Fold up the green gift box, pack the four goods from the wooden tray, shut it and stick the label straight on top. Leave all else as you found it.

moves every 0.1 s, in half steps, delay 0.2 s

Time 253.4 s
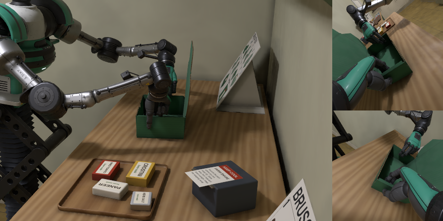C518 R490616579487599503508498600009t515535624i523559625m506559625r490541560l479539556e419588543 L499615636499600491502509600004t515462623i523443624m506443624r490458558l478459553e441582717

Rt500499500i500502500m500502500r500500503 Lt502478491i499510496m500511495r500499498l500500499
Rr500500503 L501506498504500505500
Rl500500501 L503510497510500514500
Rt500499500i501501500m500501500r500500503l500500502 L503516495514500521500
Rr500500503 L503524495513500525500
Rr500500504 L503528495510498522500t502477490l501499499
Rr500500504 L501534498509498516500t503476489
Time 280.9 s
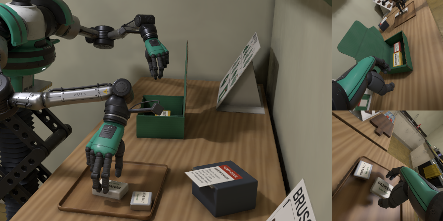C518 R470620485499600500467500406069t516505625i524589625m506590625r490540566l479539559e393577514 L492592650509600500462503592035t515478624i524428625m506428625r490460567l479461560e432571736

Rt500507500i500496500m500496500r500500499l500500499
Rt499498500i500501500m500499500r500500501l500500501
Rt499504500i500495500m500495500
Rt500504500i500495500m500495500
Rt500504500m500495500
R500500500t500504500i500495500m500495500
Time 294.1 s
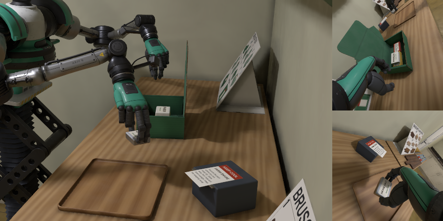C518 R485598513500600499547499412055t515511624i524581625m506581625r490543556l478542551e392566509 L492592650509600500462503592035t515478624i524428625m506428625r490460567l479461560e432571736

R520498631502454501500
R524498630502454501500e544514525
R526498630501454502500e550512530
R528498629500454500500e553512535
R528498631502454499500e553514541
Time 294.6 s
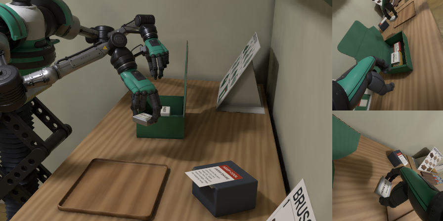C518 R489597546500600500578500437055t515511624i524581625m506581625r490543556l478542551e399570514 L492592650509600500462503592035t515478624i524428625m506428625r490460567l479461560e432571736

R526500630502454499500e554514545
R528504629502454499500e553512550
R528516625502456499500e549514551
R532538609502456499500
R532564587500458500500
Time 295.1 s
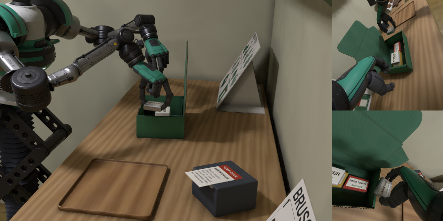C518 R495597579499600500596500472055t515511624i524581625m506581625r490543556l478542551e413574524 L492592650509600500462503592035t515478624i524428625m506428625r490460567l479461560e432571736

R522570548500472500500
R509562516502488499500
R499554498
R497552497
R499538498
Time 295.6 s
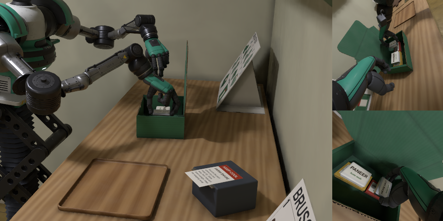C518 R500611594499600500600501496055t515511624i524581625m506581625r490543556l478542551e418579533 L492592650509600500462503592035t515478624i524428625m506428625r490460567l479461560e432571736

R500526500t501512499i499495500m500494499
R502512499t500504500i500498500m500498500
Rt500499500i500501500m500501500
Rt500499500i500502500m500502500
Rt500499500i500502500m500502500
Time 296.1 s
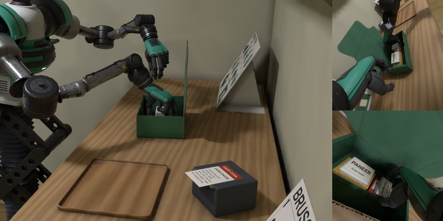C518 R500618594500600500600500496057t515510624i524581625m506581625r490543556l478542551e416582533 L492592650510600500462504592035t515478624i524428625m506428625r490460567l479461560e432571736

Rt500498500i500503500m500503500
Rt500495500i500506500m500506500r500499501l500499501
Rr500499502
Rt500497500r500498506l500499504
Rr500499504l501498505
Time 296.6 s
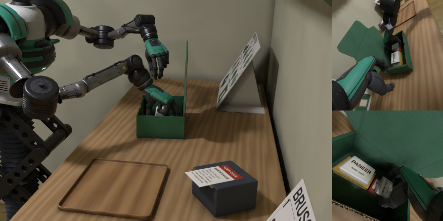C518 R500619594499600500600501496066t515506624i524587625m506587625r490543556l478541551e416582533 L492592650509600500462503592035t515478624i524428625m506428625r490460567l479461560e432571736

Rr500497504l501499506
Rt500501500r500499505l501500503
R498490501l500500503
R498454501r500501503
R500418500e519468495
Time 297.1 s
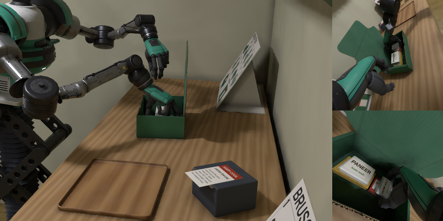C518 R500619594499600500600501496070t515504624i524589625m506589625r490539563l478539557e415582533 L492592650509600500462503592035t515478624i524428625m506428625r490460567l479461560e432571736

R502430499r500500501l501500501
R500468500
hold
hold
R494466471501494502500t500503500i500497500m500497500 L501452496496482499500t500498500i500503500m500503500e508480500
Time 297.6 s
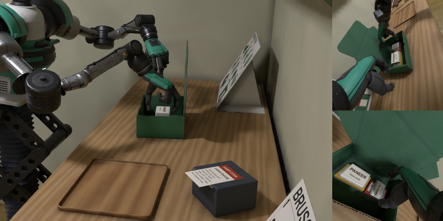C518 R500607594500600500600500496069t515505624i524589625m506589625r490540566l479539560e418578532 L492592650509600500462503592035t515478624i524428625m506428625r490460567l479461560e432571736

R487434439503488503500t500506500l500500499 L503404489493464498500t500496500i500502500m500502500r500500499
R485424407505486505500t500502500m500498500l500499500 L507374481493454498500t501486497i499506499m500506498r500500497l500499498
R487446394506484507500t500505500i500495500m500495500l500499500 L507378473495454497500t500497500i500502500m500502500r500500499l500499500
R499460384504484507500t500504500i500494500m500495500l500500501 L515382465495452497500t501492499i500505499m500505499r500500499l500500499
R511466383504484507500m500495500l500501500 L523388454493452498500t500505502i500499501m500499501r500500501l500500501
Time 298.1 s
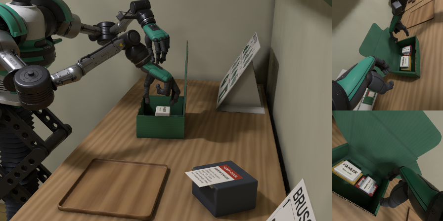C518 R498596581497600502600503503063t515509624i524586625m506586625r490540566l479539560e414573526 L493574648510599499442507581023t515470623i523433625m506432624r490460565l479461559e436567734

R524468385504484507500t500504500i500495500m500495500 L531400440493454498500t500504501r500500501
R538468392504484507500t500504500i500495500m500495500 L538410427495454497500
R559468407504486507500t500504500i500495500m500495500 L547428416495454495500
R581470426505486505500t499504500i500495500m500495500 L556446410495454495500
R594476457505486503500t499504500i500495500m500495500 L561466413495458495500
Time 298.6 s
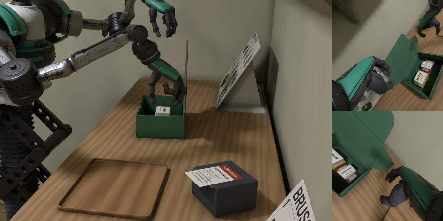C518 R503588553490599505598509517048t516515624i524577625m506578625r490540566l478539560e408567518 L501548634513599498415512551026t515474624i523432626m506432625r490460566l479461559e452556715

R598484485503486503500t500504500 L563478420495460495500
R587490523501488504500t500504500i500496500m500495500 L561504429495460495500e508470411
R571494563501486504500t500504500i500497500 L557538436495458495500e503488420
R541498596501486504500t500505500i500495500m500495500 L543566453495466495500t500498500i500502500e500512448
R507502614501486504500t500505500 L523576477497482497500t500493499i500504499m500503499r500500499l500500499
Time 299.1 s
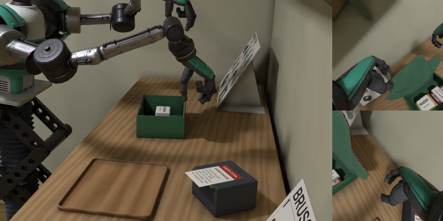C518 R525583548485599508595512529035t515520624i524570625m506571625r490540566l478539560e427556534 L516543614516599499403516516027t515474624i523432626m506432625r490460566l479461560e459544689

R489502594501488504500t500505500 L507572494t500498500m500502500r500500501l500501500
R487502551t500506499i500497500m500496499r500500499l501500499 L499562502t500497500i500504500m500504500r500500501
Rt501512497i499494499m500494498r500500497l501500497 L498550501t500498501i500504501m500504501r500500501
R498500501t500501500i500501500m500501500r500501500l501500500 L500538500t500497500i500504500m500504500
Rt500497501i500502500m500502501r500500501l500500501 L500526500t500496500i500506500m500505500
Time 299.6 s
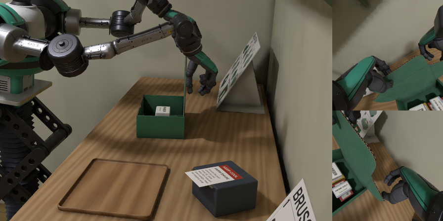C518 R526584568481598507591515538022t515529624i524565625m506565625r490540566l479539559e434555545 L520559610517598499402517504019t515470624i523437625m506435625r490460566l478461560e459550683

Rm500503501 L500518500t500495500m500505500
L500518500i500505500m500505500
L502518499t500501500i500506500m500505500
Li500506500m500505500
Lm500505500
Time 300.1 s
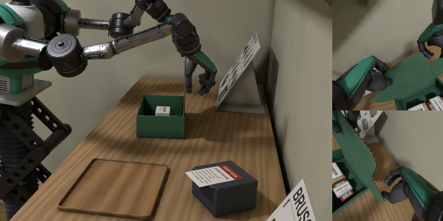C518 R526583568481598507591514538023t515528624i524566625m506566625r490540566l479539559e433555545 L520562610518598500402518504008t515466625i523444626m506442625r490459564l478462559e459552684

Lt500495499i500503499m500501499
Lt501486496i499506497m500504497r500500501l501499499
L502518499t502476491i497510495m499508495r500500499l501499497
L502522499t504467485i496514493m499513493r500499498
L504522499i496514493m499510494r500499498l501500497
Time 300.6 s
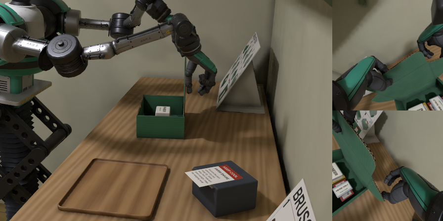C518 R526583568481598507591515538023t515528624i524566625m506566625r490540566l479539559e434555545 L520562610518598500402518504001t515466624i523451625m506448624r490459563l479461559e459552684

Lm500509495r500499498l501500498
Li496514493r500499498l500500498
Lr499499498l500500498
Lt503470486r499500498l500500498
Rt500499500
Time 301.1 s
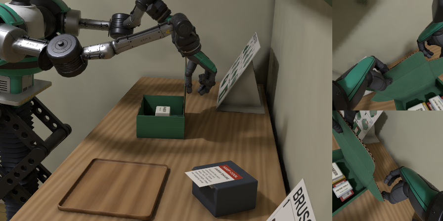C518 R526583568481598507591514538023t515528624i524566625m506566625r490540566l479539559e434555545 L520563610518598499402518504000t516463624i524451624m507451622r490456559l479461555e459553685

L501518498501500502500r500500498l500499498
R503502497
R505504496
hold
R504502499 Lr500501499l500499499
hold
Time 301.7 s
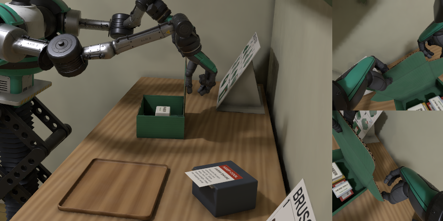C518 R526584568481598507591515538024t515527624i524566625m506566625r490540566l479539559e434555545 L520563610518598499402518503000t516463624i525451625m508451623r490456556l478460552e459553685

hold
R497502497t500505500i500496500m500495500
R488502493501502498500
R473502487504502493500t500505500i500496500m500495500e467528447
R460502484506500486500t500504500i500496500m500495500
R448502492506500484500t500503500i500496500m500495500
R443502503506500484500t500503500i500496500m500495500
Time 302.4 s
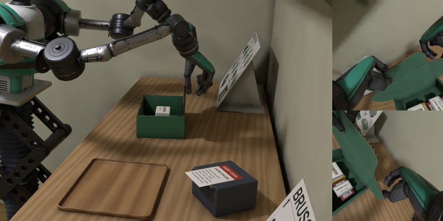C518 R524583567484598508592512538014t515533624i524562625m506561625r490540566l479539559e431557540 L520563610518598499402518503000t516463624i525451625m508451623r490457556l478459551e459553685

R445502519506500490500t501503501i500495500m500495500
R453504532505500495500i500495500m500495500 Lt504471486i494515493
R464504543504498493500t501503500i500495500m500495500
R474504549505502486500t501504500i500494500
R483504552500516471500t501512496i499494498m499495497r500500499l500500499
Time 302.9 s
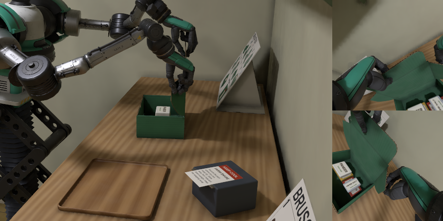C518 R512583568495599513593500538002t514539624i524556625m506554625r490540566l479539559e417567526 L520563610518598499402518503000t516463624i525451625m508451623r490457556l478459551e459553685

R491504557496532455500t503524490i497489495m499489494r500500497l500500497
R501504556494540448500t504533483i496486493m498485491l501500497
R510504551493538446500r500500497
R521504544497524453500i498486493r500500497l501501498
R529504536501508460500t504529484l501501498 Li495516492m497511494
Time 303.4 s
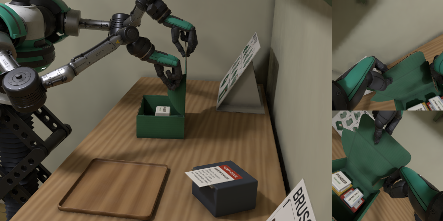C518 R507584581525596510594473521000t515544624i522551625m507549624r490540563l479539557e409574522 L520563610518598499402518503000t516462623i524451625m508450623r490457556l478459551e459553685

R534504524502500468500t503522489i500489495m498492495r500500497l500500498
R533504516502500477500t502512494i499495498m498497498r500500497l500500498
R527502509501500487500t500503498i500499500m499501500l500500498
R516502500499500498500t500498499i501500500m500504502r500501497l500501498
R491500490498500515500r500501499
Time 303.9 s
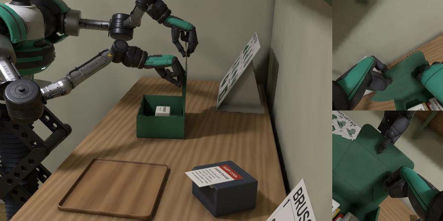C518 R513584589554584507583446511000t516546623i523552625m505547624r490540560l479540554e407583526 L520563610518598499402518503000t516462623i523450625m508450623r490457555l478459551e459553685

R468500476496498530500m500504502r500502500l500501500 Lt503479491i497513494m497509495
R465500456498484544500r500501502l500500502 Lt501492498i499504498m499503499
R474500443504470553500 L501514496t500501500i500499500m501500500
R492498427508460552500 L503508497t500501500i500499500m501499500
R499492421510458543500t499501500r500500501 L503498497501502502500m501500500
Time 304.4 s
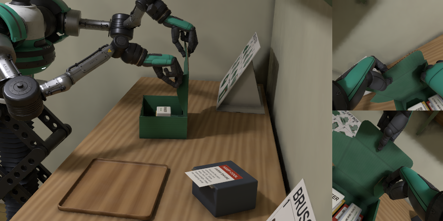C518 R509584586542590508589457515000t516544622i525553625m505548624r490541558l478541553e407579523 L520563610518598499402518503000t516462623i523450625m506450623r490457555l478459551e459553685

R482466426507476527500t499498501i500501500m500503501r500500502l500500501 L501486498i500499500m500499500
R455438442501498510500t499494501i500503500m500507501r500498503l501498503 L499470498t500502500i500497500m501497500
R443416460496512501500t499488501i501508500m500512501r500498504l500499502 L496454499t500509500i500491499m501488500r500501504l501501503
R451406474494516500500t499493501i499504500m501507500l500500502 L496444501t500512500i500488500m500487501
R469402494494518500500t500491501i499507500m501508500r500500502l500500502e508456492 L499442502t499507500i500489500m499490501r500502507l501502506e501462489
